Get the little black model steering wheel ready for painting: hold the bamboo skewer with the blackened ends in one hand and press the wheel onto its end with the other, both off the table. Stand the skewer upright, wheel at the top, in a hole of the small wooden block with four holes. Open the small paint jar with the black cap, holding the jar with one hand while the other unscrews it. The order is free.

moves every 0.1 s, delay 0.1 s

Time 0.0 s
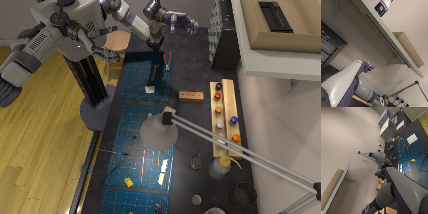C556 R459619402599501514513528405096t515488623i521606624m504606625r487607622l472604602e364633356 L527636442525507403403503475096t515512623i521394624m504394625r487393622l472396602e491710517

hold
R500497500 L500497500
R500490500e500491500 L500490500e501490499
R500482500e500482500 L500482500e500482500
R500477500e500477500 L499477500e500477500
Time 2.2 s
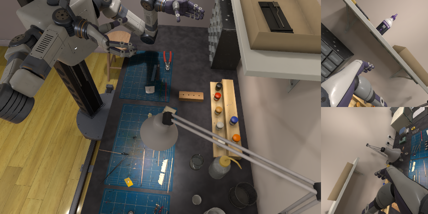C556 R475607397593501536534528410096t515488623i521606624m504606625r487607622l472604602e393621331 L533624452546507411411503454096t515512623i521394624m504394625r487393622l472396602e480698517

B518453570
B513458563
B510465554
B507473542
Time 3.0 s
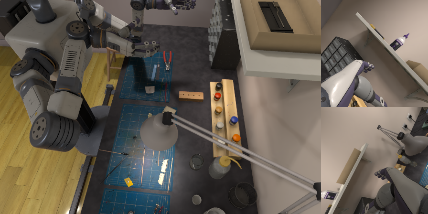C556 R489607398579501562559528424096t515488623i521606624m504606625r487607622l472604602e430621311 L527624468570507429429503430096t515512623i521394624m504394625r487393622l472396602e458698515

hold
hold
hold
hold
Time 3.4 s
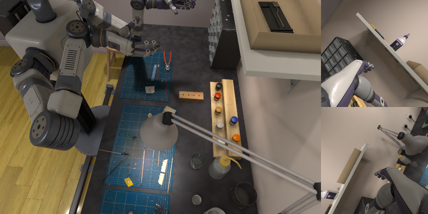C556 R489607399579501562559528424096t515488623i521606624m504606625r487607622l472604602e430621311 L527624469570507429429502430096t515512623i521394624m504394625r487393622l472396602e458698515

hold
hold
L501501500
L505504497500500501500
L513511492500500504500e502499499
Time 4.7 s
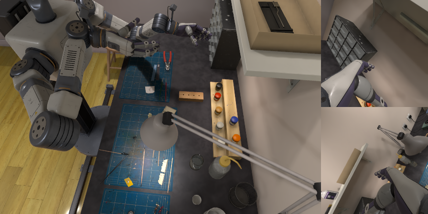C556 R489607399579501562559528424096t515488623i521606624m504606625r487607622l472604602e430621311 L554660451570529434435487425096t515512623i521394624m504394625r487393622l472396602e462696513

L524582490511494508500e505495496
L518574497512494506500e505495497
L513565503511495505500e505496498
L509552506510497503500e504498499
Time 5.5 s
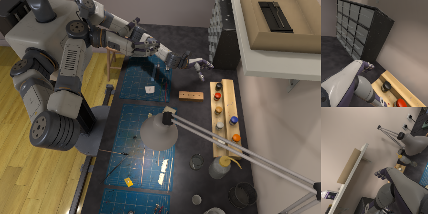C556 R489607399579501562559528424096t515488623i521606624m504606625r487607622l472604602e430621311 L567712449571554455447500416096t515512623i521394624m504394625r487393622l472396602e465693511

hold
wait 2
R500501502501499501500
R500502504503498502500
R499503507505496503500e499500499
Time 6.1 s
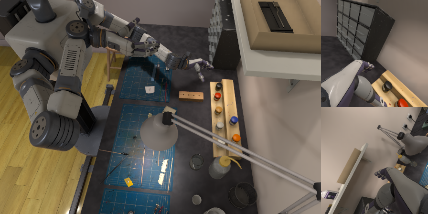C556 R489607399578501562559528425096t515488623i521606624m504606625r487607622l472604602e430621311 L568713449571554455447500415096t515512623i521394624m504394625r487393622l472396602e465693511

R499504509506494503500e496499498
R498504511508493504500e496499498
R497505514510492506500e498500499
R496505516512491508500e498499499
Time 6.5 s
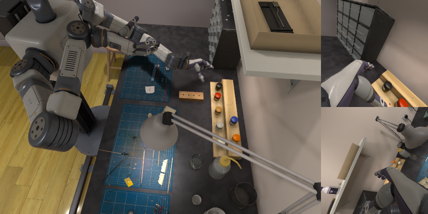C556 R488609403574499568563538432096t515488623i521606624m504606625r487607622l472604602e429621311 L568713449571554455447500415096t515512623i521394624m504394625r487393622l472396602e465693511

R494506518514490510500e497499498
R492505520517489511500e497501497
R490505521519488512500e496502497
R488503522521487514500e495501497
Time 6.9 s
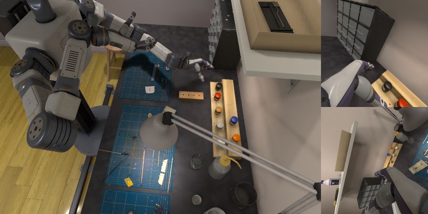C556 R485611411564494577565559451096t515488623i521606624m504606625r487607622l472604602e428621310 L568713449571554455447500415096t515512623i521394624m504394625r487393622l472396602e465693511

R485501523523487517500e495499497
R483498524526487519500e496500497
R481495524528486522500e496501498
R479492523530486525500e496502497
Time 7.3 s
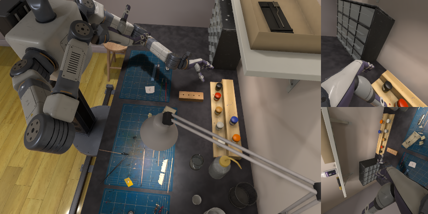C556 R479611421552480583553584487096t515488623i521606624m504606625r487607622l472604602e427621309 L568713449571554455447500415096t515512623i521394624m504394625r487393622l472396602e465693511

R477489522531486528500e496501497
R477486522533486532500e497499498
R478483521535486537500e499499500
R481482519535487541500e501498501
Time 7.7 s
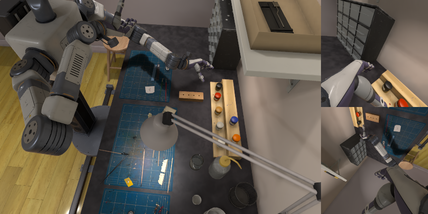C556 R469605430548463580512593535096t515488623i521606624m504606625r487607622l472604602e426621308 L568713449571554455447500415096t515512623i521394624m504394625r487393622l472396602e465693511

R486482517534488545500e504498503
R493484514532489547500e507499505
R500487513530490549500e509497508
R507490513529492551500
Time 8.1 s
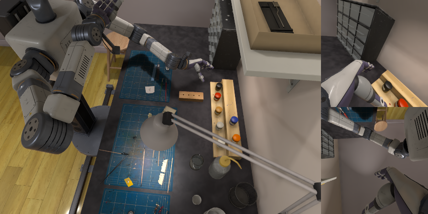C556 R463598437561462569453553571096t515488623i521606624m504606625r487607622l472604602e427620309 L568713449571554455447500415096t515512623i521394624m504394625r487393622l472396602e465693511

R514493512527494552500
R520498510526496552500
R527503508525499553500
R532509506524502553500
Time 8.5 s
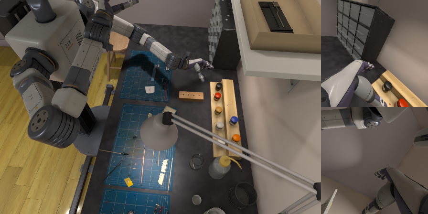C556 R469596442575489565435477572096t515488623i521606624m504606625r487607622l472604602e431617313 L568713449571554455447500415096t515512623i521394624m504394625r487393622l472396602e465693511

R538514504524505553500
R541522501523508552500
R543529497522511551500e511494513
R543537494521514550500e509490513
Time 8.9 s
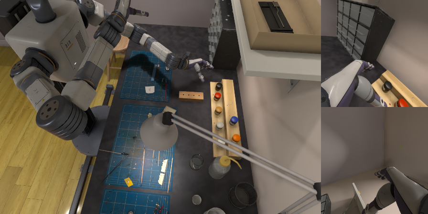C556 R485603443573526563482419555096t515488623i521606624m504606625r487607622l472604602e436615319 L568713449571554455447500415096t515512623i521394624m504394625r487393622l472396602e465693511

R541543490520518548500e509491514
R537549486518521545500e509492514
R532553482516524543500e509492514
R526557478514527541500e508490514
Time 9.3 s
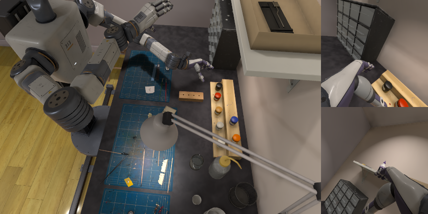C556 R501622440558556559553419525096t515488623i521606624m504606625r487607622l472604602e440612324 L567713449571554455447500415096t515512623i521394624m504394625r487393622l472396602e465693511

R519559475512528538500e507490514
R512558472509529534500e507492514
R505556469507531532500e507493514
R498553467504531529500e506491514
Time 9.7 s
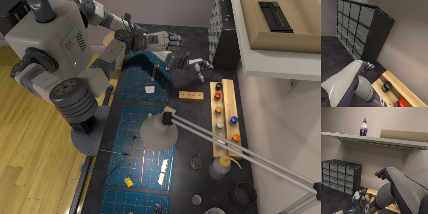C556 R510647429543575551590460483096t515488623i521606624m504606625r487607622l472604602e443609330 L568713449571554455447500415096t515512623i521394624m504394625r487393622l472396602e465693511

R492549467502530526500e506492513
R487545466500530524500e506493513
R483540466498530522500e505493512
R480534468496528520500e505494512
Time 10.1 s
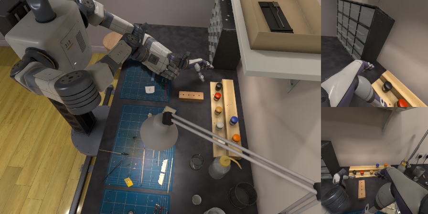C556 R507669414531587538581497442096t515488623i521606624m504606625r487607622l472604602e446606335 L568713449571554455447500415096t515512623i521394624m504394625r487393622l472396602e465693511

R477528470495526517500e504495511
R476523472494524515500e504496510
R476518475494522514500e503495510
R477514477494520512500e503496509
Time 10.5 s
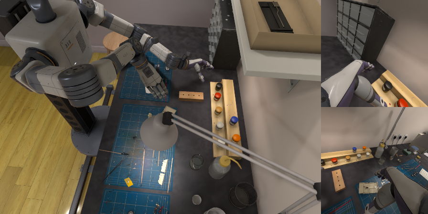C556 R497682400519596522552509415096t515488623i521606624m504606625r487607622l472604602e447604339 L568713449571554455447500415096t515512623i521394624m504394625r487393622l472396602e465693511

R478510480493518511500e503496509
R480507483493516509500e503497508
R482505486494514508500e502498507
R484503488495511507500e501498504
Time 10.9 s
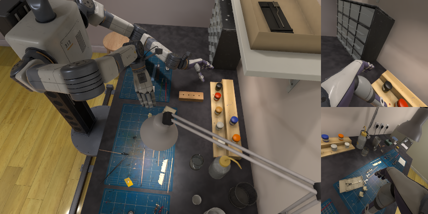C556 R487686391508599509525507403096t515488623i521606624m504606625r487607622l472604602e448603342 L568713449571554455447500415096t515512623i521394624m504394625r487393622l472396602e465693511

R487502490495509505500e501498504
R490501493496507504500e502499504
R493501496497505503500e501499502
R497500498
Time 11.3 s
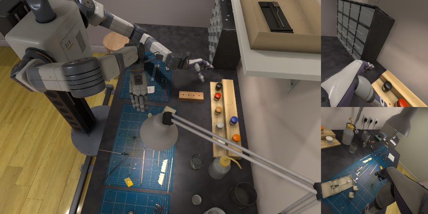C556 R481687386501600501511501401096t515488623i521606624m504606625r487607622l472604602e449602344 L568713449571554455447500415096t515512623i521394624m504394625r487393622l472396602e465693511

R499501499
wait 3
Lm500501500
Li498500500m500515500r500508501l500501501
Li496500500m500547485r500538496l502520507
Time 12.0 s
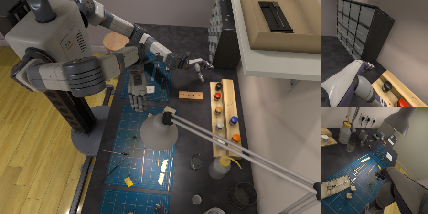C556 R480687385500600500509500400096t515488623i521606624m504606625r487607622l472604602e449602344 L568713449571554455447500415096t515512623i521394624m504394625r487393622l472396602e465693511

Li495500500m501555465r502563471l505552498
Lm502543453r502555450l507563471
Li498500500m502519463r503528451l505543452
Ll502514460
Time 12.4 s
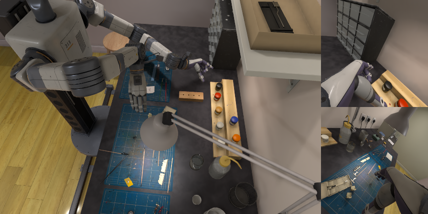C556 R480687385500600500509500400096t515488623i521606624m504606625r487607622l472604602e449602344 L568713449571554455447500415072t515512623i516396624m505454585r489459584l478457590e465693511

Ll500500482
Lr500499497l500499496
Lr500500498l501500498
Ri501500500r500492501l500499501
Ri502500500m501500500r500462496l502480507
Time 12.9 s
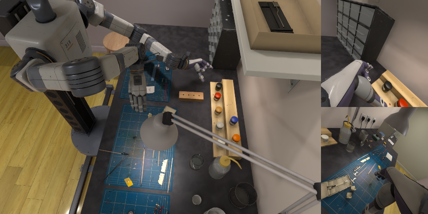C556 R480687385500600500509500400096t515488623i521606624m504606625r487607622l472604602e449602344 L568713449571554455447500415071t515512623i516395624m506457574r490460566l479461560e465693511

Rm502500500r502437471l505448499
Ri502500500m502500500r502446450l507437471
Rr502472451l505457452
Rr501495472l502486460
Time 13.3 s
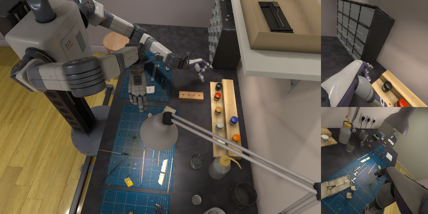C556 R480687385500600500509500400096t515488623i523606624m506606625r489545595l477553601e449602344 L568713449571554455447500415071t515512623i516395624m506457574r490460566l479461560e465693511

Rl500500484
Rr500501497l501500498
Rt500511501i500485501m500488500r500500498l501500497 L501501500t500489501i500511501
Rt500512501 L502503499t500488501
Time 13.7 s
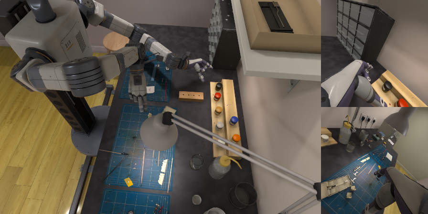C556 R480687385500600500509500400096t515488623i524605624m506606625r490540567l479538563e449602344 L568713449571554455447500415071t515512623i516395624m506457574r490460566l479461560e465693511

Rt500513501i500487500m500488500 L505506497t500487501i500514501
Rt500512500i500490500m500488500 L508510495t500488500i500513500
Rt500513500i500489500m500488500 L511514493t500487500i500514500
Rt500512500i500495500m500488500 L514517492t500492500i500505500
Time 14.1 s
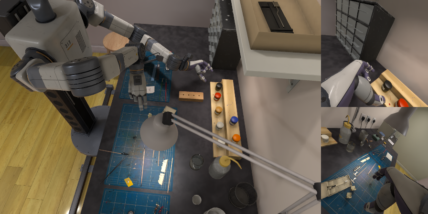C556 R480687385500600500509500400072t515503624i524588625m506592625r490540566l479539560e449602344 L570715448571554455447500415049t515498624i516411625m506457574r490460566l479461560e465693508

Rt500504500i500496500m500495500 L515518491t500489500i500510500m500500499r500499499l500500499
Rt500503500i500498500m500496500 L516518492t500497500i499503500m500499500r500499500l500499500
Rt500507499i500494499m500496499r500500499 L515517492t500495500i500506500
Rt500502500i500498500m500498500r500500501 L514516492t500501500i500498500r500500501
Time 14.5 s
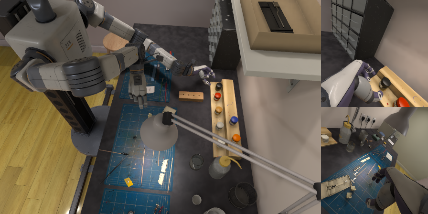C556 R480687385500600500509500400053t515513624i524580626m506581625r490540566l479539560e449602344 L577724444571554455447500415031t515485624i515422625m506456574r490459566l479461559e468693498

Rt500510499i499495500m500494499r500500499l500500499 L513514492
Rt500498500i500502500m500501500r500500501l500501500 L512511493t500501500l500501500e507493482
L510508493
Rl500500501 L508507494
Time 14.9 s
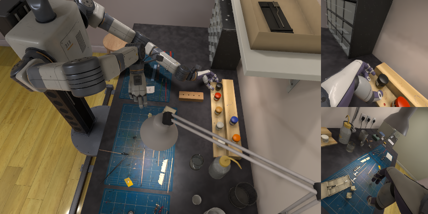C556 R480687385500600500509500400042t515520624i523576625m506576625r490540565l479539559e449602344 L582729441571554455447500415032t515486624i515421625m506456574r490460566l479461560e470692492

L506505495
L505503498
L503502499
L501501500
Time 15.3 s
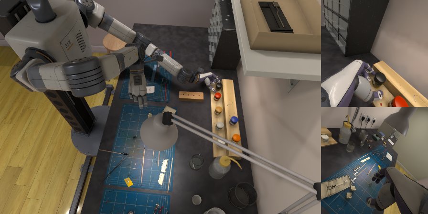C556 R480687385500600500509500400050t515515624i524579625m506579625r490540566l478539560e449602344 L585731440571554455447500415032t515486624i515421625m506456574r490460566l479461560e471690487

hold
R500500500
hold
Lt500495500i500505500
hold
Lt500495500i500505500
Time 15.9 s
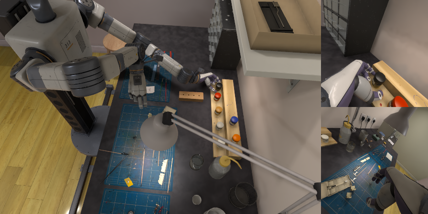C556 R480687385500600500509500400050t515515624i524579625m506579625r490540566l478539560e449602344 L585731439571554455447500415031t515485624i515421625m506456574r490460566l479461560e471690486

Lt500496500i500505500
Lt500496500i500505500
Lt500496500i500505500
Lt500496500i500505500
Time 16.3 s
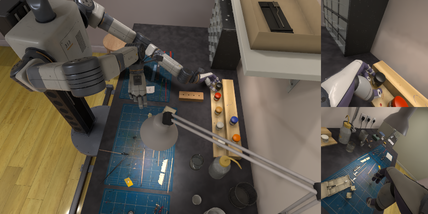C556 R480687385500600500509500400050t515515624i524579625m506579625r490540566l478539560e449602344 L585731439571555455447500415022t515479625i516428625m506456574r490460566l479461560e471690486

Lt500495500i500505500
Lt500495500i500505500
Lt500492498i500508498r500500499
Lt502477493i503522492m500500497r500500497l500499498
Lt504464485i506535484l501500497
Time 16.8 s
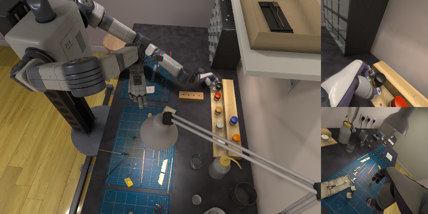C556 R480687385500600500509500400050t515515624i524579625m506579625r490540566l478539560e449602344 L585731440571554455447500415016t515476625i515433626m506456574r490460566l479461560e471690486

Lt504461483i506537482m500500497r500500497
Lt504461483i507537482m500500497r500500497l501499497
Lm500500497r500500497l501500497
Lt504465485i506535483m500500497r500500497
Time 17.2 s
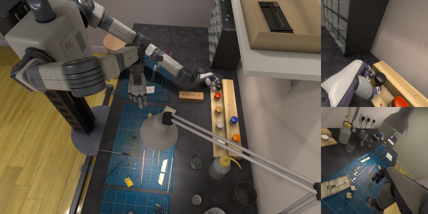C556 R480687385500600500509500400050t515515624i524579625m506579625r490540566l478539560e449602344 L585731440571554455447500415013t515473624i516434625m506456570r490460562l479461556e471690486

Lt503472490i505528489m500500497r500500497l500500498
Rt500498500i500502500m500502500 L500499500t502476492i504525491m500500497l500500498
L499496500t501482495i503518495m500500497r500499497l500500498
L498490500m500500497l500499498
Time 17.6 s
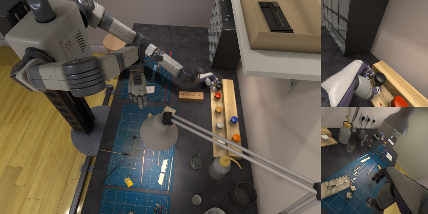C556 R480687385500600500509500400051t515514624i524580625m506580625r490540566l478539560e449602344 L585731440571554455447500415014t515474624i515433625m506456566r490460559l479461553e471690486

L496483500i503519494m500500497
L492478500500501500500m500499498r499499499
L487476500500502500500t502480494i504521493l500499499
L479478499500504500500t502476492i504525491r499499499e495503528
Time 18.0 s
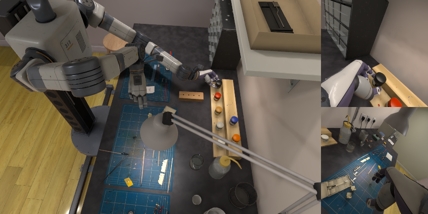C556 R480687385500600500509500400053t515513624i524581625m506581625r490540566l478539560e449602344 L582724440571554455446500416015t515474624i515433625m507455563r490459557l479460551e471690490

L471483498500507500500t503472490i505528489r500498499
L462489496500511500500t503468488i505532487l500499500
L456494495500513500500t504465485i507535484
L452497494500514500500t505462483i504538481e482506539
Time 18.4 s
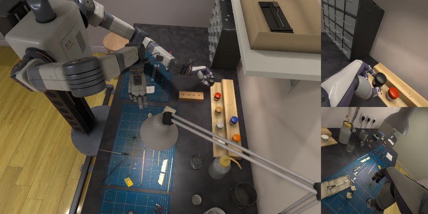C556 R480687385500600500509500400053t515513624i524581625m506581625r490540566l478539560e449602344 L568717438565555447437500423014t513474624i518434626m507455563r490457556l478458551e467693503

L450499493500515500500e482502538
R501500502500501500500 L449499493500516500500i507537481e482501537
R502501506 L449499493500516500500t507462483e482499534
R505504512 L449499494499515500500e483497531
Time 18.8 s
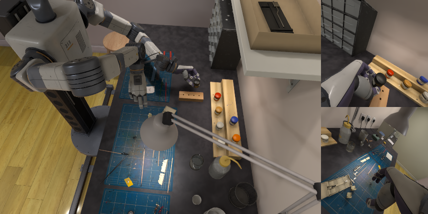C556 R481687386500600500508500400053t515513624i524581625m506581625r490540566l478539560e449602345 L547716435552555435422500438013t513473624i516434625m507455563r490457556l478458551e459695518

R508505520500501500500 L450499494499515500500e483495529
R512507528500502500500 L450499493500516500500e484495527
R515509534500502500500 L451498493500515500500e486494525
R516511539500502500500 L450499493500515500500e487493523
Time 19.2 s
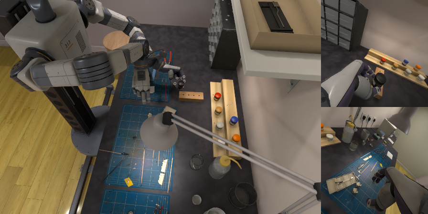C556 R484690395500600500506500400053t515513624i524581625m506581625r490540566l478539560e453604352 L525716431537555425410500456014t514473624i515434625m507455563r490457556l478458551e452693531

R516511541500503500500 L451499493500515500500e487492521
R516511541e516527534 L454499494500514500500e488492518
R516510540500502499500e515537529 L460499495499512500500e490493515
R515510536500502499500e512539526 L470499495499510500500
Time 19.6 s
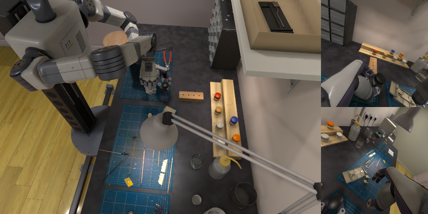C556 R491694413499600500503500400053t515513624i524581625m506581625r490540566l478539560e460612368 L504715428522555419403500475014t514473624i515434625m507455563r490457556l478458551e447690539

R513509531500502500500e508532526 L480500497500507501500
R510507524501502500500e505525520 L489499498
R506504516e502516511 L496499500500502500500
R503502508e501509506 L499500499t507462483
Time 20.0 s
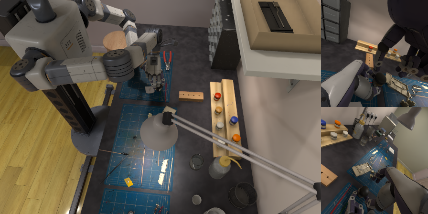C556 R496698425499600500500500400053t515513624i524581625m506581625r490540566l478539560e464626378 L497715427515555417402500483014t514473624i515434625m507455563r490457556l478458551e445689542

hold
R501500500
hold
R500500500
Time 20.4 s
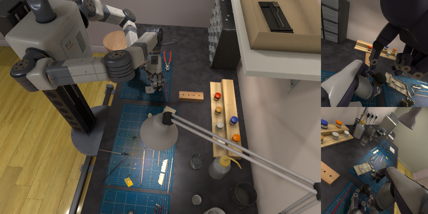C556 R497698426500600500500500400053t515513624i524581625m506581625r490540566l478539560e464629380 L497715427514555417401500483014t516473624i515434625m507455563r490457556l478458551e445689543

R500501500
R500503499e501506499
R501506498e501511496
R501509498e501514496
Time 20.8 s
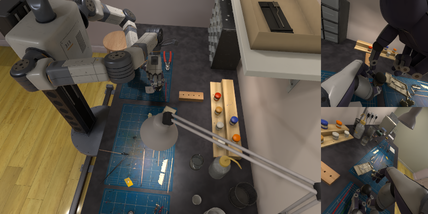C556 R497699426500600500500500400053t515513624i524581625m506581625r490540566l478539560e464629380 L497715427514554417401500483014t516473624i515434625m507455563r490457556l478458551e445688543

R501512498e501518496
R501515497e501520496
R501516497e500521497 Le500499501
R501515499e500520499
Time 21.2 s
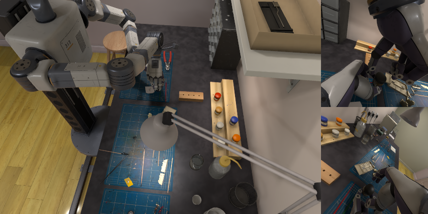C556 R497704425500600500500500400053t515513624i524581625m506581625r490540566l478539560e465636378 L497715427514554417401500483014t516473624i515434625m507455563r490457556l478458551e445688543

R500511500e500515501
R500507500e499511498
R500504500e499508498
L499500500t503462483
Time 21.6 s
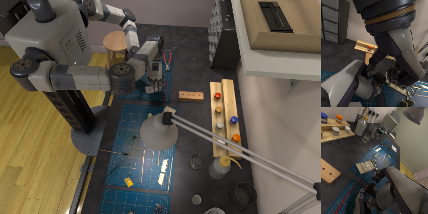C556 R497708424500600500500500400053t515513624i524581625m506581625r490540566l478539560e464643378 L497715427514554417401500483014t516473624i515434625m507455563r490457556l478458551e445688543

hold
Rt500498501
Rt500505500i500495500m500496500
R500500500
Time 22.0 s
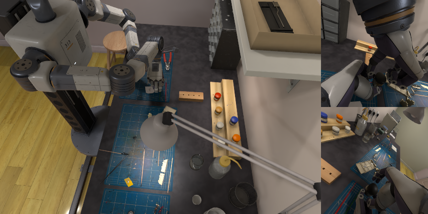C556 R497709424500600500500500400052t515514624i524581625m506581625r490540566l478539560e464644377 L497715427514554417401500483014t515473624i515434625m507455563r490457556l478458551e445688543

Ri500495500m500496500
Rt500504500i500496500m500496500
Ri500496500m500496500
Rt500503500i500496500m500496500
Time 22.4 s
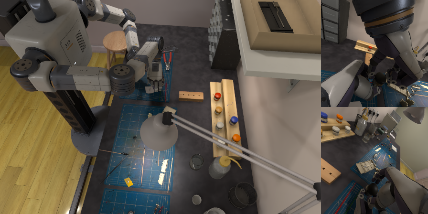C556 R497709424500600500500500400041t515519624i524575625m506576625r490540566l478539560e464644377 L497715427514554417401500483014t515473624i515434625m507455563r490457556l478458551e445688543

Rt500503500i500496500m500496500
Rt500504500i500496500m500496500
Ri500496500m500496500
Rt500504500i500496500m500499500
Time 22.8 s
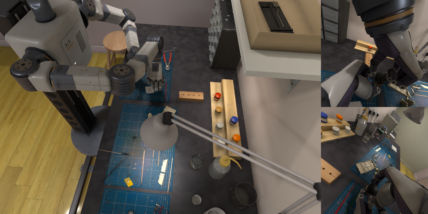C556 R497709424500600500500500400033t515523624i524570625m506571625r490540566l478539560e464644377 L497715427514554417401500483014t515473624i515434625m507455563r490457556l478458551e445688543

Rt500501500i500501500
Rt501515497i499494499m500493498r500500498l500500498 L500500500
Rt503529490i498487496m500486495r500500497l501500497
Rt504538484i498480494m500481492
